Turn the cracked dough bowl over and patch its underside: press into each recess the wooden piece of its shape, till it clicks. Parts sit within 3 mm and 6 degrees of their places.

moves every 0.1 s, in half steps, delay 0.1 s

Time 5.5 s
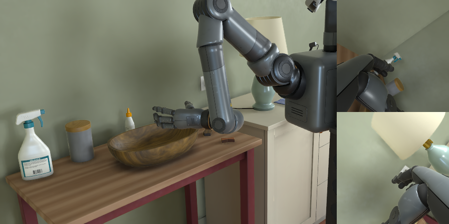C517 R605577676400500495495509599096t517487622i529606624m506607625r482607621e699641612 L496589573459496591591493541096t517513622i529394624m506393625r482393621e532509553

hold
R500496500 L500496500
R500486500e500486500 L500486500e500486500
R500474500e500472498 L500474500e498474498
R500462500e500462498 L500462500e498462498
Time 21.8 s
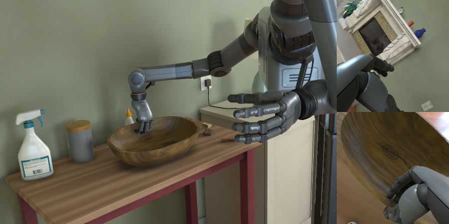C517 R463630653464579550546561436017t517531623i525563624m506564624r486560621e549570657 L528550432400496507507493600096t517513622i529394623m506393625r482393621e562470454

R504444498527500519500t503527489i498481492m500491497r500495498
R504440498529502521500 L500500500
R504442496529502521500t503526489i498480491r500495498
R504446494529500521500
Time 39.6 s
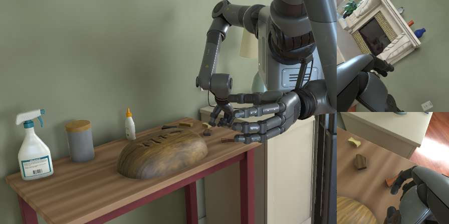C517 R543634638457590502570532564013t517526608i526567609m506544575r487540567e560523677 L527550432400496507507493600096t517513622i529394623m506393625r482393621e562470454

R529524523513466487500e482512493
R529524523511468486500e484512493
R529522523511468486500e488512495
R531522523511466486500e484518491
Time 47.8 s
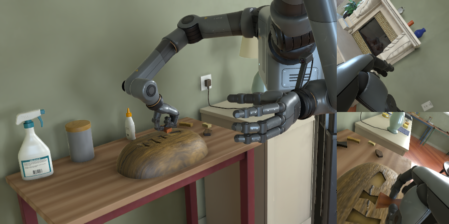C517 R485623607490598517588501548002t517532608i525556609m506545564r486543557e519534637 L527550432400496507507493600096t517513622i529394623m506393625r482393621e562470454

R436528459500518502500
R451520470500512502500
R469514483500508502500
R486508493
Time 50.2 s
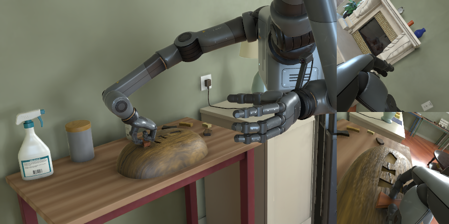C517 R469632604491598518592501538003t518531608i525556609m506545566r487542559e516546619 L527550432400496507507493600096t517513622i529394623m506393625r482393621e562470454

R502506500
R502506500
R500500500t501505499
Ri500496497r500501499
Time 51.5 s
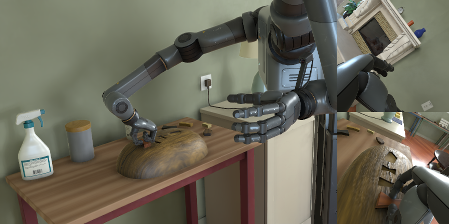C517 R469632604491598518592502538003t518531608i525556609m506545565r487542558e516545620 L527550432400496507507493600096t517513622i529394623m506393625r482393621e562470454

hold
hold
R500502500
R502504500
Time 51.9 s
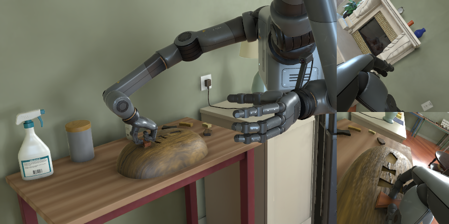C517 R469631604491598517592502540003t518532608i525556609m506545567r487541559e516545621 L527550432400496507507493600096t517513622i529394623m506393625r482393621e562470454

R502506500
R502506500
R502506500
R502508500t501505498i500496498
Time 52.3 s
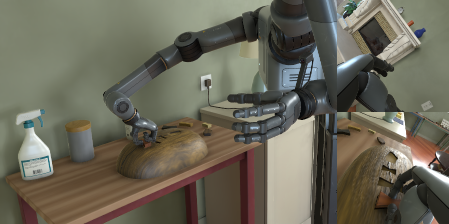C517 R469632604491598517592502540003t518531608i525556609m506545567r487541559e517545620 L528550432400496507507493600096t517513622i529394623m506393625r482393621e562470454

R500500500t501506497i500495498m500500499r500501499
Rm500500498r500501498
hold
Rm500500498
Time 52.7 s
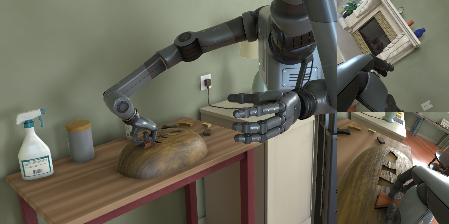C517 R469632604491598517592502540003t518531608i525556609m506545565r486542557e516545620 L527550432400496507507493600096t517513622i529394623m506393625r482393621e562470454

hold
hold
R502500500r500500499
R502498500
R500498500
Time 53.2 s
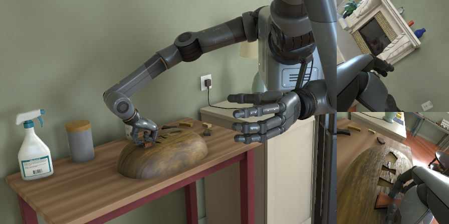C517 R470632604491598517592502540003t518531608i525556609m506545564r486542557e517545621 L527550432400496507507493600096t517513622i529394623m506393625r482393621e562470454

R498498500
hold
R498500500
R500504500
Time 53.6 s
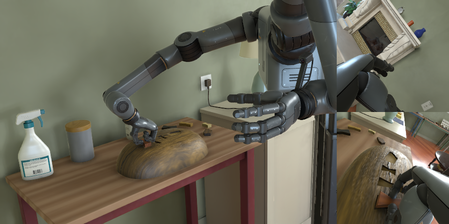C517 R469632604491598517592502540003t518531608i525556609m506545564r486542556e516545620 L527550432400496507507493600096t517513622i529394623m506393625r482393621e562470454

hold
R500506500
R500508500t501507497i500494497
R500500500t501508497i500493497
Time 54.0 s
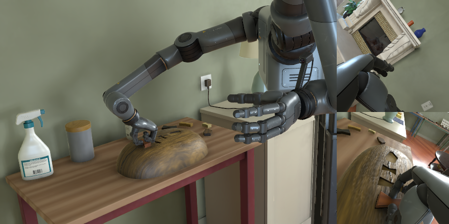C517 R469632604491598517592502540003t518531608i525556609m506545564r486542556e517546620 L528550432400496507507493600096t517513622i529394623m506393625r482393621e562470454

hold
hold
hold
hold
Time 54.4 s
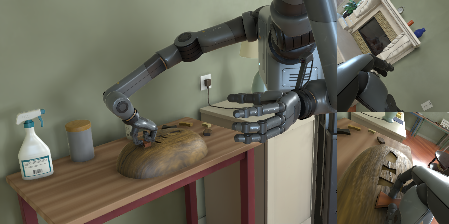C517 R469632604491598517592502540003t518531608i525556609m506545564r486542556e516546620 L527550432400496507507493600096t517513622i529394623m506393625r482393621e562470454

hold
Ri499493496
R502502500t502514493i499488492m500500501r500500501
R502504500t503520490i499483488
R500506500
Ri499482488m500500499
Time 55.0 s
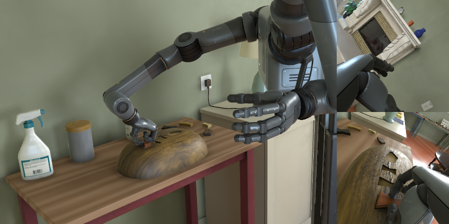C517 R469632604491598517592502540003t518532608i525556609m506545565r486542557e516546620 L527550432400496507507493600096t517513622i529394623m506393625r482393621e562470454

Rr500500499
R502506500500500500500
R502502500
R502502498
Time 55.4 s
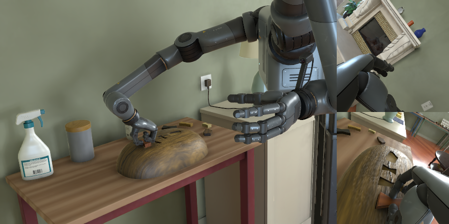C517 R469632604490598517592502540002t516532608i525556609m506545564r486542556e517546620 L528550432400496507507493600096t517513622i529394623m506393625r482393621e562470454

hold
R498500500
R498500498
R498504498
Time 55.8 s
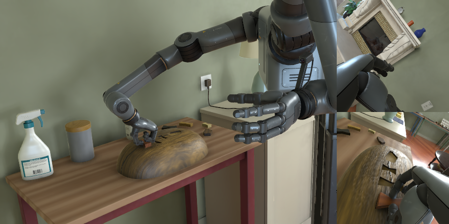C517 R469632603491598517592502540002t516532608i525556610m506545563r486542556e516546620 L528550432400496507507493600096t517513622i529394623m506393625r482393621e562470454

hold
R500504500
R500504500
R500504500
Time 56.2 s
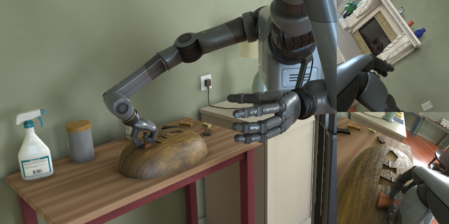C517 R469633603491598517592502540002t516532608i525556610m506545563r486542556e517546619 L527550432400496507507493600096t517513622i529394623m506393625r482393621e562470454

R500506500500502500500
R500508500
R500512500
R500514500500500500500
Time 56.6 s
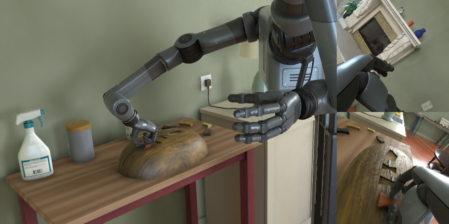C517 R469633603491598517592502539002t516532608i525556610m506545563r486542556e517547619 L528550432400496507507493600096t517513622i529394623m506393625r482393621e562470454

hold
R500514500
R500516500500500500500
R500518502
R500520502
R500522502
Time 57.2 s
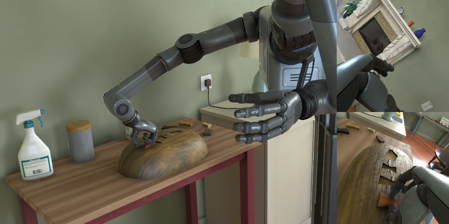C517 R469634603490598518592503538002t516532607i525556609m506545563r486542556e517547619 L528550432400496507507493600096t517513622i529394623m506393625r482393621e562470454

R500522502500500500500
hold
R500522502500500500500
R496502502
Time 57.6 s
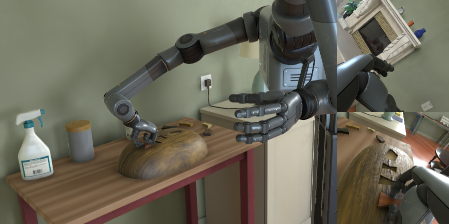C517 R469634603489598518592503538002t516532607i525556609m506545563r486542556e517547619 L528550432400496507507493600096t517513622i529394623m506393625r482393621e562470454

hold
hold
hold
hold
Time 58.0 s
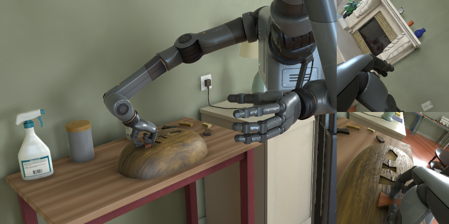C517 R469634603489598518592503538002t516532608i525556609m506545563r486542556e517547619 L528550432400496507507493600096t517513622i529394623m506393625r482393621e562470454

R500500500
hold
hold
hold
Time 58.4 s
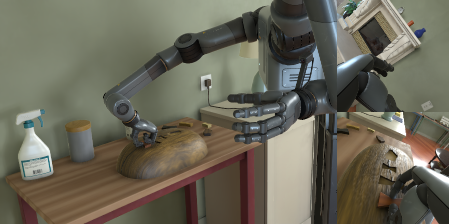C517 R469634603490598518592503538002t516532608i525556610m506545563r486542556e517546619 L527550432400496507507493600096t517513622i529394623m506393625r482393621e562470454

Rt503515493i499486491
Rt501505498i500495497
Rt500499500i500501500
Rt500498500
Rt500497500i500502500
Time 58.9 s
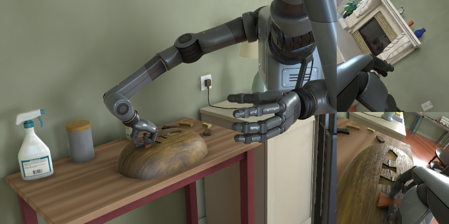C517 R469634603489598518592503538003t516531608i525557610m506545563r486542556e517546619 L527550432400496507507493600096t517513622i529394623m506393625r482393621e562470454

Rt500497500i500503500
Rt500497500i500504500
Rt500499500i500505500m500499503r500499503
R500498500t501500500m500499507r500498506
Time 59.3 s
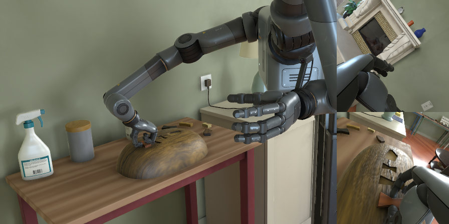C517 R469634603489598518592503538008t516528608i525561610m506544564r487542557e517546619 L527550432400496507507493600096t517513622i529394623m506393625r482393621e562470454

R500486502t501496500i501507500m500499507r500498506
R504472510t501496500i501506499m500500506r500499506
R516474541502496500500i500504499m500500505r500500504
R531482571502494502500r500500503
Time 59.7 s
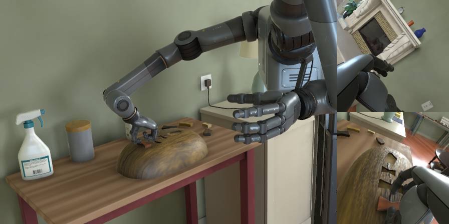C517 R470629607489598519592503539014t517525608i526568609m506543573r487540565e517542625 L527550432400496507507493600096t517513622i529394623m506393625r482393621e562470454

R540488592502492502500r500500502
R543490600502492502500
R545492602504492502500
R545492602504492502500
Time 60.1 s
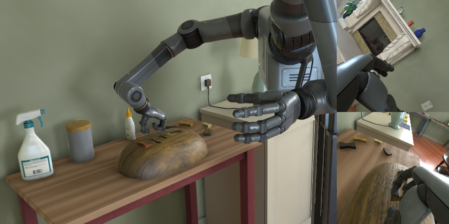C517 R479627628485597520589504545015t517525608i526568609m506543574r487540567e523534645 L527550432400496507507493600096t517513622i529394623m506393625r482393621e562470454

R545494600504492502500
R545500600504492502500
R545506602502492500500
R545512602502492502500
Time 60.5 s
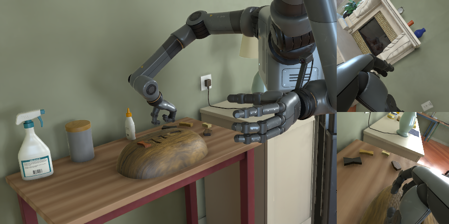C517 R489627649482596520586505551015t517525608i526568609m506543574r487540567e534528660 L527550432400496507507493600096t517513622i529394623m506393625r482393621e562470454

R545518600504492502500
R544522598504490502500
R544526598504490502500
R544532596504492504500
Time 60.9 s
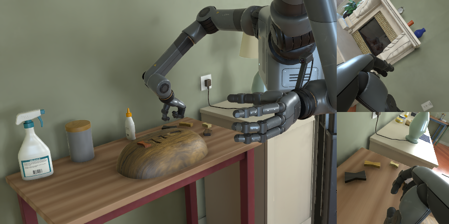C517 R499632671479595521582505557015t517525608i526568609m506543574r487540567e545526669 L527550432400496507507493600096t517513622i529394623m506393625r482393621e562470454

R542538596502492504500
R542540594502492502500e533502520
R542542594504492502500
R540540592504492504500
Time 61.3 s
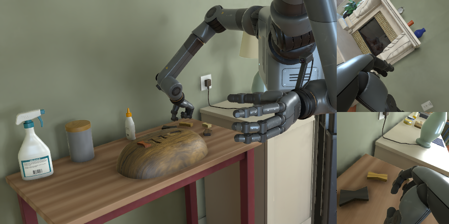C517 R508640691476594522578506562015t517525608i526568609m506543574r487540567e553527674 L528550432400496507507493600096t517513622i529394623m506393625r482393621e562470454

R540538588502492504500
R534534578502492504500
R527526557502494502500
R516516537502496502500
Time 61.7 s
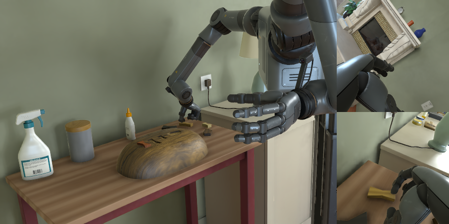C517 R515648708472594522575507566015t517525608i526568609m506543574r487540567e558530676 L528550432400496507507493600096t517513622i529394623m506393625r482393621e562470454

R507508518
hold
hold
hold
R496502510500496498500t500501500
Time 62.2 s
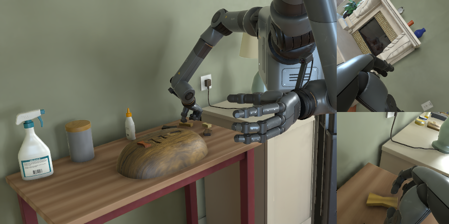C517 R516649710471593522574507567015t517525608i526568609m506543574r487540567e558530677 L527550432400496507507493600096t517513622i529394623m506393625r482393621e562470454

R491506520500492496500
R491514520500492496500
R491518514500494498500
R496518508
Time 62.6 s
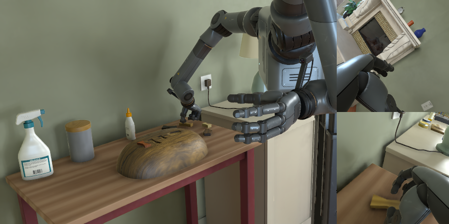C517 R515651714473594521571505570014t517526608i526568609m506543574r487540567e557533676 L527550432400496507507493600096t517513622i529394623m506393625r482393621e562470454

R500516502
R502510500
hold
R500500500
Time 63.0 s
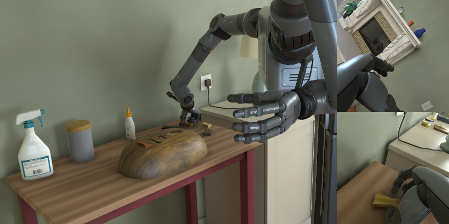C517 R514654714473594520571505571014t517526608i526568609m506543574r487540567e556535675 L527550432400496507507493600096t517513622i529394623m506393625r482393621e562470454

Rt500502500i500498500
Rt500504500i500495500
Rt500504500
Ri500495500
Rt500502500i500495500
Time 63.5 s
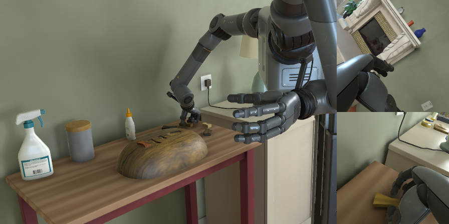C517 R514654714473594520571505571009t517529608i526564609m506543574r487540567e556535675 L527550432400496507507493600096t517513622i529394623m506393625r482393621e562470454

Ri500495500
Rt500502500i500495500
Rt500502500i500495500
Rt500503500i500495500
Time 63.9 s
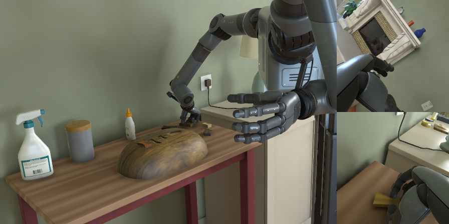C517 R514654714473594520571505571003t517531608i525558609m506543574r487540567e556535675 L527550432400496507507493600096t517513622i529394623m506393625r482393621e562470454

Rt500501499i500499499
Rt501504497i500497497m500500498r500500498
Rt501506496i500495495m500500497r500500497
Rt501506497i500494496m500500497r500500497
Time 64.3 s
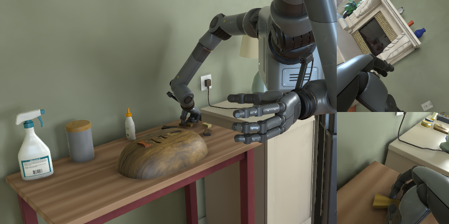C517 R514654714473594520571505571002t517532607i525557609m506543573r487540566e556535675 L527550432400496507507493600096t517513622i529394623m506393625r482393621e562470454

Rt501506498i500493497m500500497r500500497
Rt501504499i500496498m500500497r500500497
Rt501503499i500496498m500500497r500500497
Ri500496498m500500497
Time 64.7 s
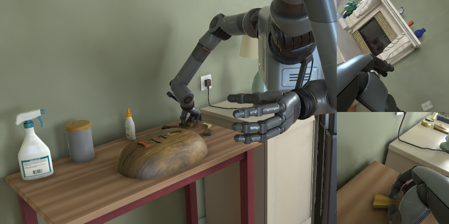C517 R514654714473594520571505571003t517531607i525557609m506544569r487540562e556535675 L527550432400496507507493600096t517513622i529394623m506393625r482393621e562470454

R500498500r500501498
R498484496m500501498
R497470488
R490464461500504500500
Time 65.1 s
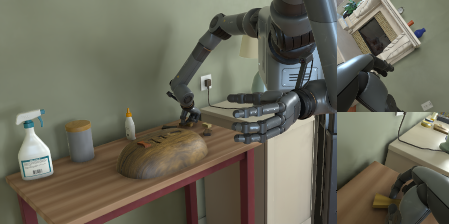C517 R514651714473594520571505571003t517531607i525557609m506544566r487541559e557533676 L527550432400496507507493600096t517513622i529394623m506393625r482393621e562470454

R481464431500508500500
R474462413500510500500r500501500e480476491 Le500500502
R472462405500510500500t501504499i500495498e475478487
R472462403500510500500t501505498i500495497m500500499r500501499
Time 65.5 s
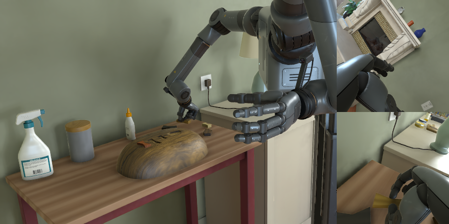C517 R510643699473594522574505567003t517531607i525557609m506545566r487542559e554527675 L527550432400496507507493600096t517513622i529394623m506393625r482393621e562470454

R472462403500510500500t501506498i500494497m500500498r500501498
R472462403500510498500
R472462403500510498500t501508497i500493496
R471462401498510500500m500500499r500500499
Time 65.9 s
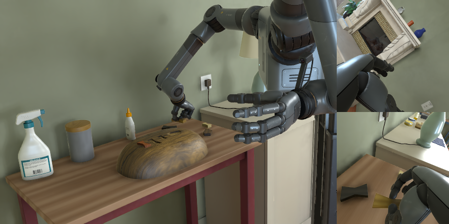C517 R505636680475594524579505562003t517531608i525557609m506545564r486543557e549526672 L528550432400496507507493600096t517513622i529394623m506393625r482393621e562470454

R472462403498510500500i499492495
R472462403500508500500
R472464403500510500500i499493496e456498464
R471470401500510500500t501506498e452500458
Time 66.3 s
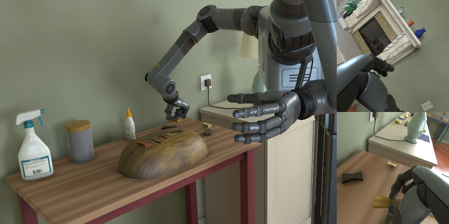C517 R498627657477594526583505555003t517531608i525557609m506545564r486543557e539525665 L527550432400496507507493600096t517513622i529394623m506393625r482393621e562470454

R471476399500510500500t501507498e450508452
R471484399500510500500t501505498i500495497
R471490399500510500500t501504499i500496498m500500501r500500501
R471500397498510500500m500500502r500499502
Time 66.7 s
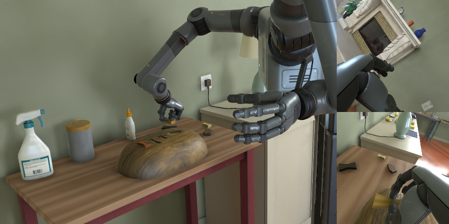C517 R491622635479594528587505549003t517531608i525556609m506545564r486543557e528528653 L527550432400496507507493600096t517513622i529394623m506393625r482393621e562470455

R471510399498510500500
R474520407500510500500m500500502
R478524419500508500500
R485522441t501504498i500495497r500500501
